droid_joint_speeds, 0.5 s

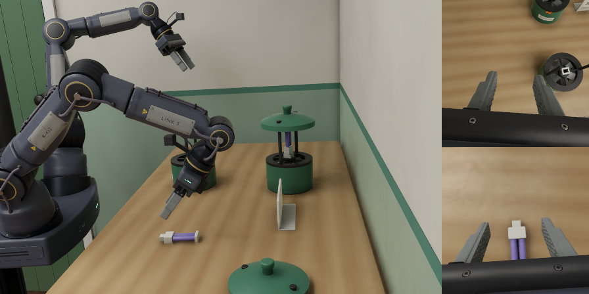R joints 1 47 -4 69 -13 102 8, 452 -252 90, -61 5 -79, 8 100 0, 66. L joints -44 -1 -51 79 -1 69 145, 481 327 364, 53 -22 -82, -38 -92 0, 46. Torso joints 435. Camera 616 -1289 526, -2 96 -27, 100 0 -8

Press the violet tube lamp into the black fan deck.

[0.05, 0.11, -0.01, 0.06, -0.01, -0.18, -0.01, 0.40, 0.00, 0.00, 0.00, 0.00, 0.00, 0.00, 0.00, 0.58, 0.000]
